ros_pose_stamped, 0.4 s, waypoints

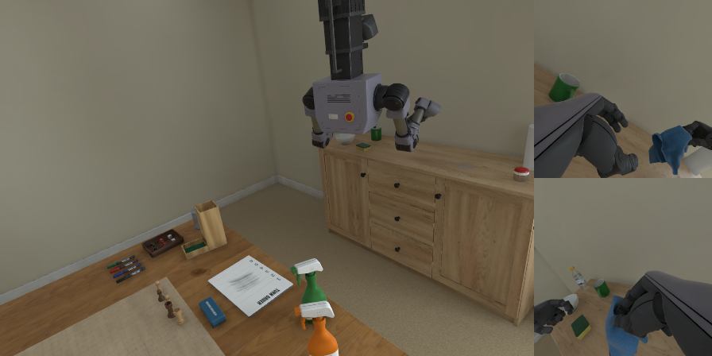R 618 -71 1086, -8 81 -58, 100 6 -6, 0, tips 15 42 124, 21 52 126, 5 48 125, -12 43 55, -28 40 51. L 610 157 1043, -4 -97 -26, -100 2 7, 44, tips 15 -17 124, 23 -76 125, 5 -77 125, -11 -40 66, -27 -38 59. Base. Camera -1523 -821 1737, 67 64 -39, 63 -76 -16
right_pose: {position: {x: 0.6183, y: -0.0715, z: 1.0857}, orientation: {x: -0.618, y: -0.639, z: -0.295, w: 0.351}}
right_gripper: {position: 0.0000}
right_thumb: {thumb_x: 0.0146, thumb_y: 0.0416, thumb_z: 0.1243}
right_index: {index_x: 0.0209, index_y: 0.0525, index_z: 0.1258}
right_middle: {middle_x: 0.0050, middle_y: 0.0485, middle_z: 0.1255}
right_ring: {ring_x: -0.0118, ring_y: 0.0427, ring_z: 0.0555}
right_little: {little_x: -0.0277, little_y: 0.0400, little_z: 0.0510}
left_pose: {position: {x: 0.6103, y: 0.1569, z: 1.0431}, orientation: {x: 0.569, y: -0.553, z: 0.407, w: 0.453}}
left_gripper: {position: 0.0444}
left_thumb: {thumb_x: 0.0150, thumb_y: -0.0171, thumb_z: 0.1244}
left_index: {index_x: 0.0231, index_y: -0.0763, index_z: 0.1253}
left_middle: {middle_x: 0.0050, middle_y: -0.0768, middle_z: 0.1255}
left_ring: {ring_x: -0.0113, ring_y: -0.0401, ring_z: 0.0656}
left_little: {little_x: -0.0271, little_y: -0.0378, little_z: 0.0590}
base: {forward: 0.0000, left: 0.0000, turn_left: 0.000}

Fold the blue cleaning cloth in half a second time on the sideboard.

right_pose: {position: {x: 0.6202, y: -0.0559, z: 1.0881}, orientation: {x: -0.533, y: -0.711, z: -0.250, w: 0.384}}
right_thumb: {thumb_x: 0.0194, thumb_y: 0.0738, thumb_z: 0.1071}
right_index: {index_x: 0.0199, index_y: 0.0344, index_z: 0.1169}
right_middle: {middle_x: 0.0050, middle_y: 0.0324, middle_z: 0.1152}
right_ring: {ring_x: -0.0116, ring_y: 0.0426, ring_z: 0.0556}
right_little: {little_x: -0.0273, little_y: 0.0393, little_z: 0.0515}
left_pose: {position: {x: 0.6184, y: 0.1326, z: 1.0546}, orientation: {x: 0.575, y: -0.503, z: 0.326, w: 0.556}}
left_gripper: {position: 0.0422}
left_thumb: {thumb_x: 0.0152, thumb_y: -0.0176, thumb_z: 0.1244}
left_index: {index_x: 0.0230, index_y: -0.0755, index_z: 0.1253}
left_middle: {middle_x: 0.0050, middle_y: -0.0758, middle_z: 0.1255}
left_ring: {ring_x: -0.0115, ring_y: -0.0401, ring_z: 0.0657}
left_little: {little_x: -0.0274, little_y: -0.0378, little_z: 0.0591}
base: {forward: -0.0002, left: 0.0000, turn_left: 0.000}
